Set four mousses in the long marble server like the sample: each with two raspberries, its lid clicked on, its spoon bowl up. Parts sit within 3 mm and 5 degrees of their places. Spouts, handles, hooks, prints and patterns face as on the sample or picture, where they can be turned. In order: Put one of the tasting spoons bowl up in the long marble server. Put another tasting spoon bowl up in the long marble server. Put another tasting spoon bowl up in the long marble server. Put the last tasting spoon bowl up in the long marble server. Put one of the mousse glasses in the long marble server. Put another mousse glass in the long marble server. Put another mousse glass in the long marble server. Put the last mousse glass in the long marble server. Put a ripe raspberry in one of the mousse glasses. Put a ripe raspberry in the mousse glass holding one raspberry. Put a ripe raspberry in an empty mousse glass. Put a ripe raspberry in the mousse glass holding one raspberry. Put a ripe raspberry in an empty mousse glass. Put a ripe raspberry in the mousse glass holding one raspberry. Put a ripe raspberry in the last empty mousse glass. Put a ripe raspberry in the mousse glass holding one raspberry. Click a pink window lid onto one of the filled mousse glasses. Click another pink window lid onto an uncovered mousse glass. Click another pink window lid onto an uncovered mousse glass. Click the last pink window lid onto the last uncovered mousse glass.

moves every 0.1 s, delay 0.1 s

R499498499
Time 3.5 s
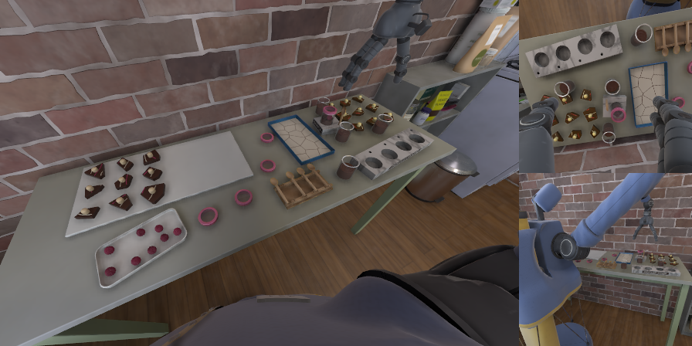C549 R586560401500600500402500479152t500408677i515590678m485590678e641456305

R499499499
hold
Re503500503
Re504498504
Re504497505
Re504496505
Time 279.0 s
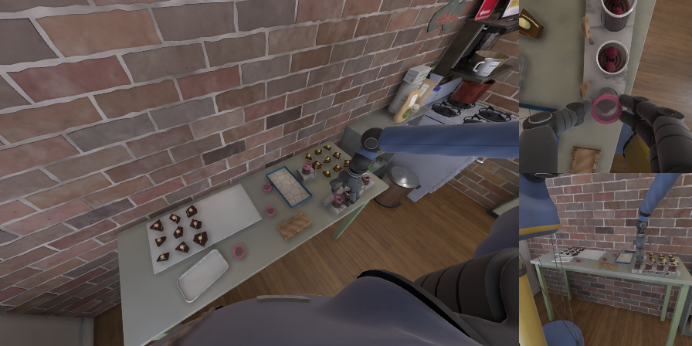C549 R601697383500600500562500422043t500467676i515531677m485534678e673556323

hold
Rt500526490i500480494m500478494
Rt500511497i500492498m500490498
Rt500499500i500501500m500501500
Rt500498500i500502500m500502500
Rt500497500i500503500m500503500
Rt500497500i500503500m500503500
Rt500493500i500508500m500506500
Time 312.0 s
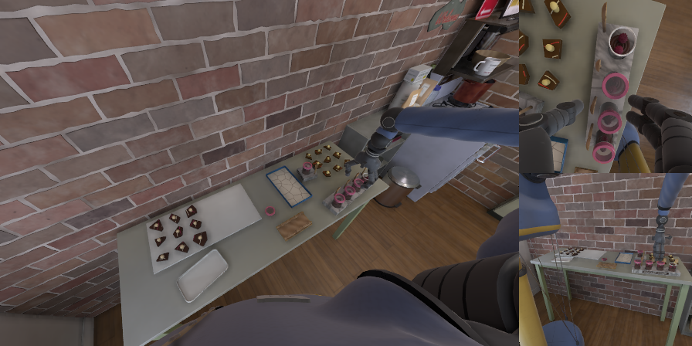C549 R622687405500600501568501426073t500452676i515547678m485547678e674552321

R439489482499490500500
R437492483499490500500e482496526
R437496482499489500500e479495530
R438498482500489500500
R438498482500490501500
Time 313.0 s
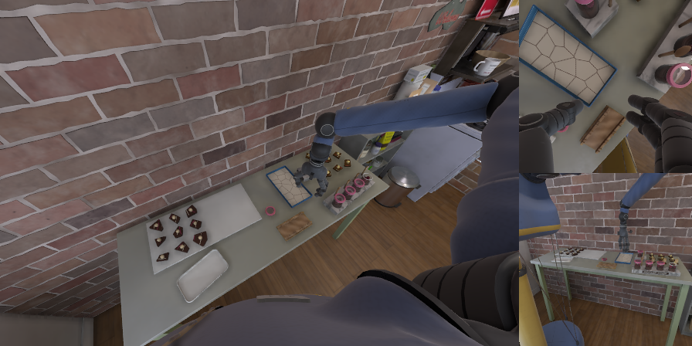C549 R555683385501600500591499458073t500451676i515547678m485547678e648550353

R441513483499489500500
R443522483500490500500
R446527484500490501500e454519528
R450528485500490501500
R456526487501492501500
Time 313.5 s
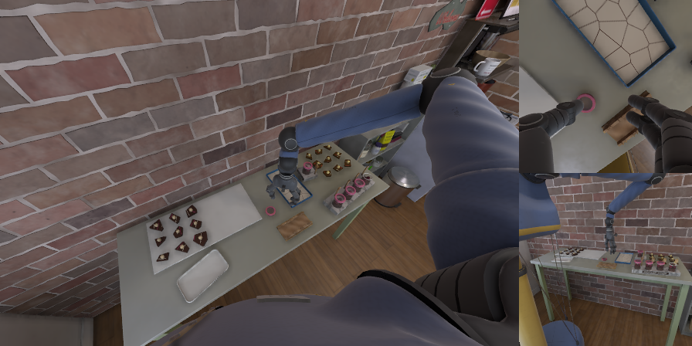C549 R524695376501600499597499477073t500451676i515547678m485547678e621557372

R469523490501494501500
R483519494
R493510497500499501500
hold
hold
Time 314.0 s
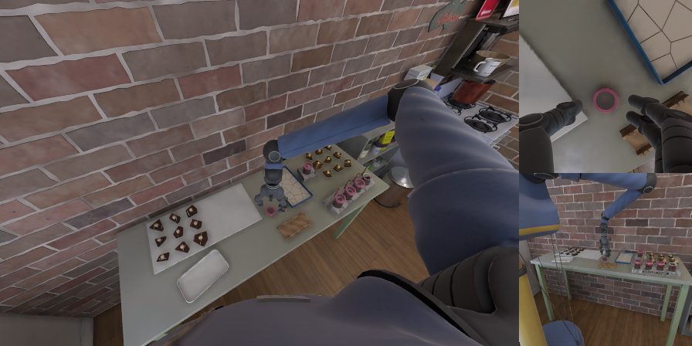C549 R512705373500600499599500485073t500451676i515547678m485547678e606566378

hold
hold
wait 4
R500499499
hold
R500499499
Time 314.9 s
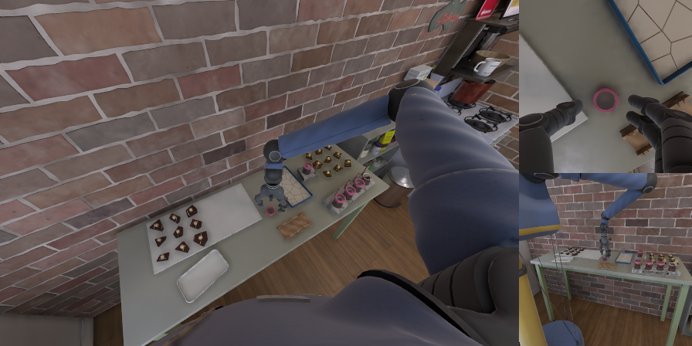C549 R512705373500600499599500485073t500451676i515547678m485547678e607566378

hold
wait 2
R498509499t500508500i500492500m500492500
R498519500501499499500t500512500i500488500m500488500
R499519500t500512500i500488500m500488500
R499514499t500511500i500488500m500488500e497508500
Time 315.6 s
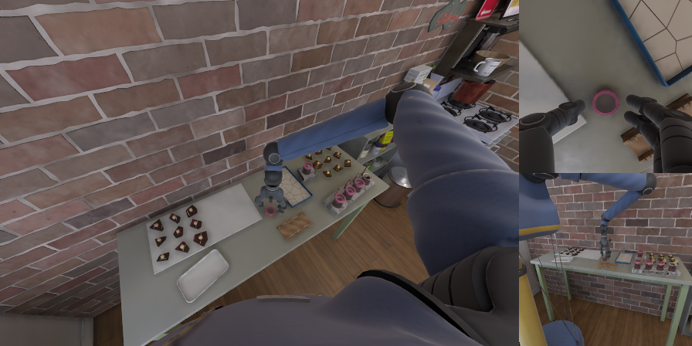C549 R512709373500600500599500485061t500458676i515541678m485541678e605569378

R499508498t500502500i500499500m500498500
R499502498t500505499i500497499m500496499
Rt500509498i500495499m500492498
Rt500511498i500493499m500490498
Rt500511498i500493499m500489498
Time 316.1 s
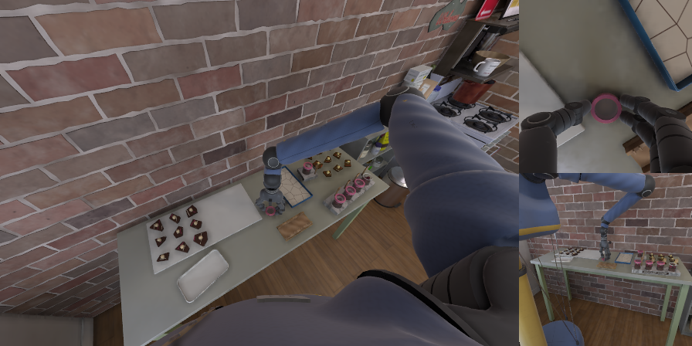C549 R512714373500600500599500486046t500465676i515532677m485535678e604571379

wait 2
R502488498500501500500t500519494i500487497m500483496
R506474497500502500500t500530489i500479494m500474493
R516462495500504500500t500531488i500478493m500473492
R527455492500505499500t500532488i500478493m500473492
R535452492500507500500e542469481
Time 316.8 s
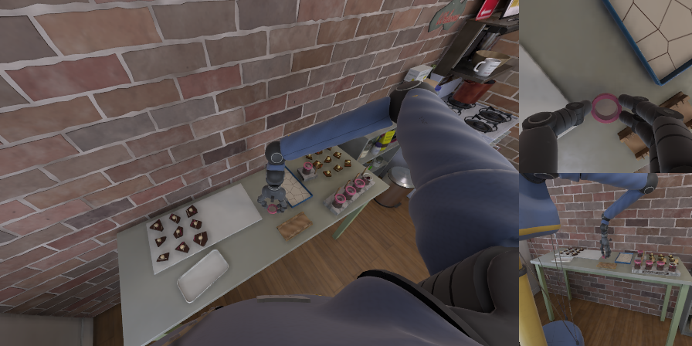C549 R514706373500600500599500483043t500466676i515530677m485534678e610566377

R539453494499508500500e546467477
R546463501499508499500
R553476507499508499500
R557487514499508500500
R559496517500508500500e548495461
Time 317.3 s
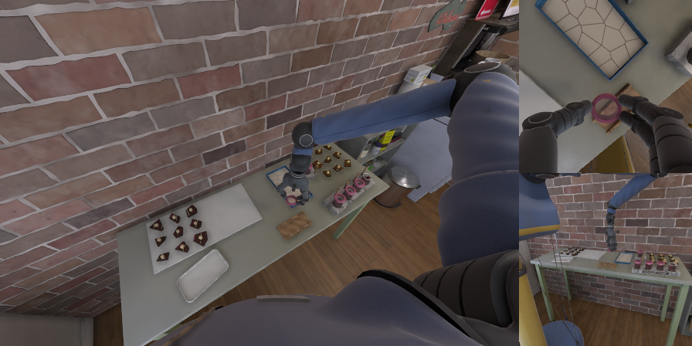C549 R540683373500600500595500468043t500467676i515530677m485534678e636551363

R559499518500507499500
R558499518500507499500
R558498518500508499500
R558498518500508499500e532500464
R558499518500507499500e528499466
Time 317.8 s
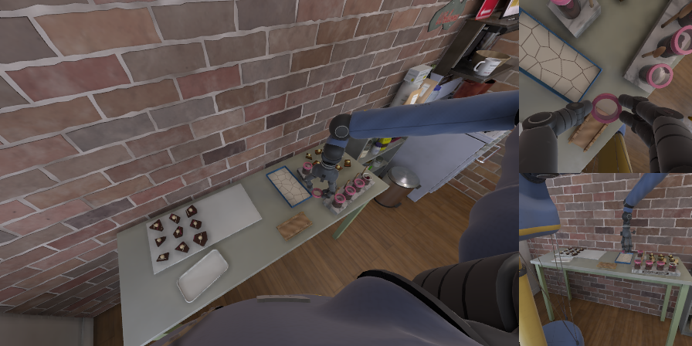C549 R572682383500600500589500455043t500467676i515530677m485534678e659550341

R557499517501507499500e523499469
R558499518501508499500
R558497519501508500500
R558498517500507499500
R557499517500507499500e510500483
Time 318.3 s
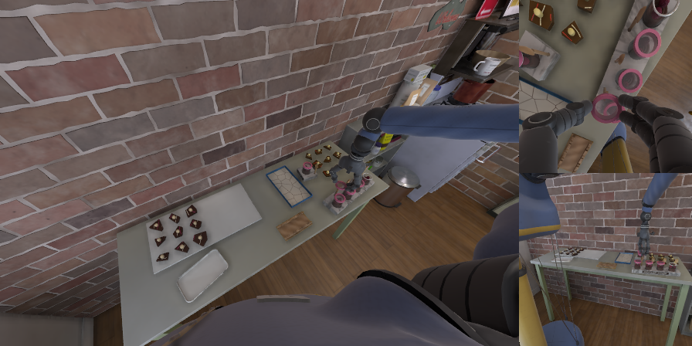C549 R605682395500600500582500442043t500467676i515530677m485534678e672550324

R557498518501507499500
R557498519501507499500
R555501522500508499500
R549504527501508499500
R538508530501507499500e490501518
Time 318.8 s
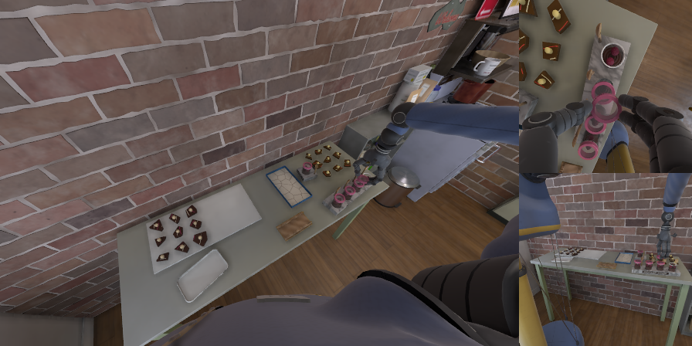C549 R634683405500600499574500433043t500467676i515530677m485534678e677551317

R528511530501505499500
R516511524501503499500
R508511513501502498500
R502505505501501499500
R499500500
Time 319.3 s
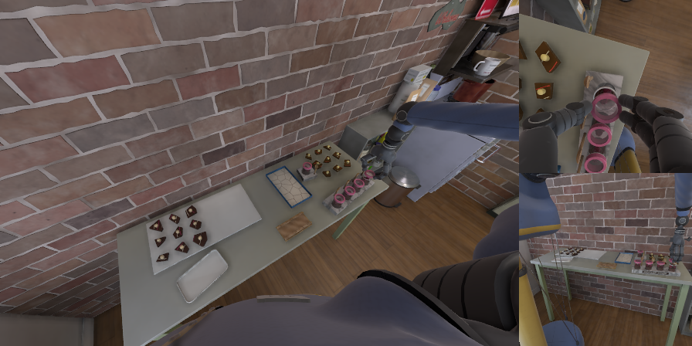C549 R651690420500600499567499425043t500467676i515530677m485534678e671553325

hold
hold
hold
hold
hold
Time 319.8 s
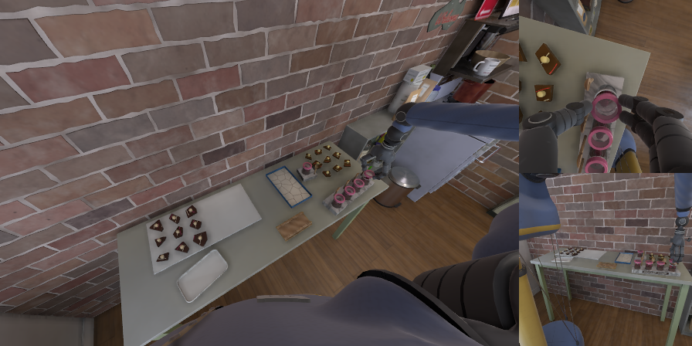C549 R651691421500600500566500425043t500467676i515530677m485534678e671553326

hold
hold
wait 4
R500500499
R500502500
R500504499
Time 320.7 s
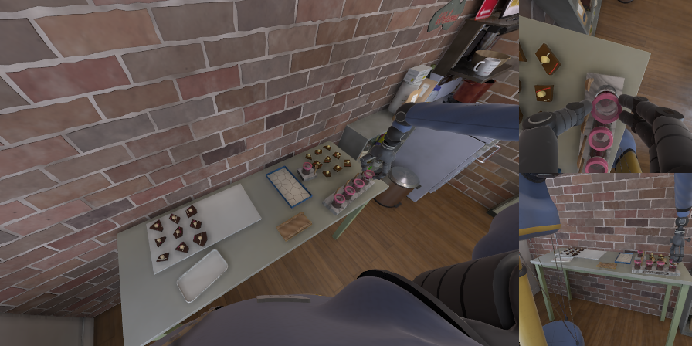C549 R651691421500600500566500425043t500467676i515530677m485534678e671553326

R500504499
R499503499
R499503499
R499503499
R499504498
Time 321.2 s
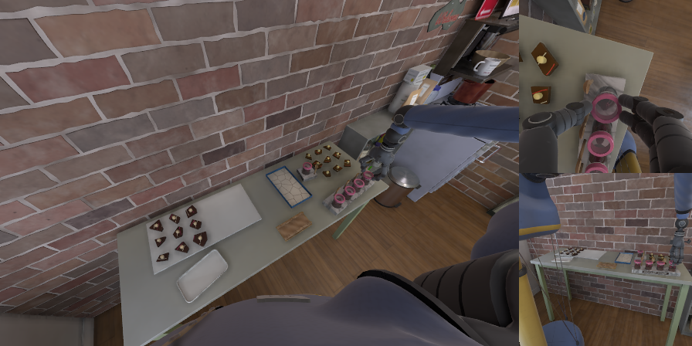C549 R651694421500600500566500425043t500467676i515530677m485534678e670555327

R499504498
R499504498
R499506498
R499508497
hold
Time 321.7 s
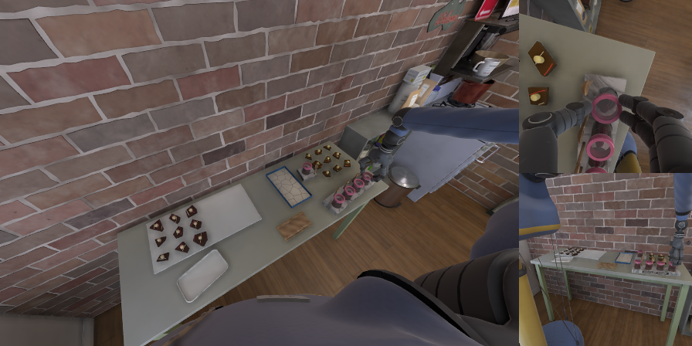C549 R652697421500600500566500425043t500467676i515530677m485534678e670556328

hold
hold
R499503498500496499500
R498500499500491499500
R498500499500490500500
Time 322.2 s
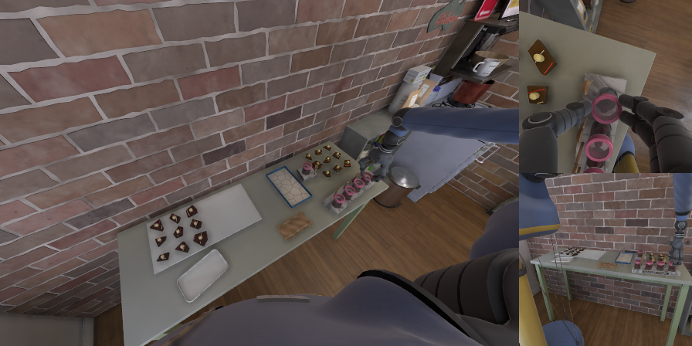C549 R652696421501600500568499427043t500467676i515530677m485534678e670556328

R498500498500490500500
hold
hold
R499500498500499500500
hold
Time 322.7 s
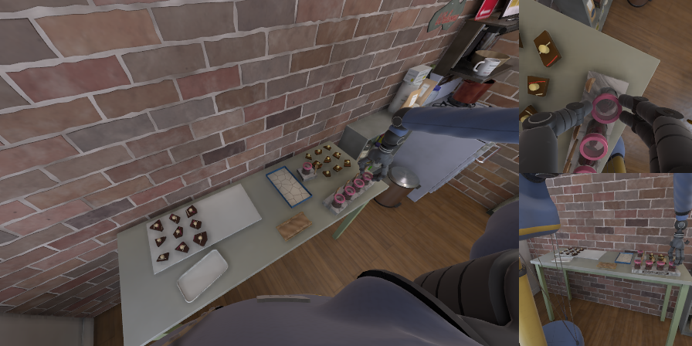C549 R651696421501600500577499436043t500467676i515530677m485534678e670555328

hold
R499498499
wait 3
Rt500527491i500481495m500477494
Rt500511497i500492498m500490498
Rt500499500i500501500m500501500
Rt500498500i500502500m500502500
Rt500497500i500502500m500503500
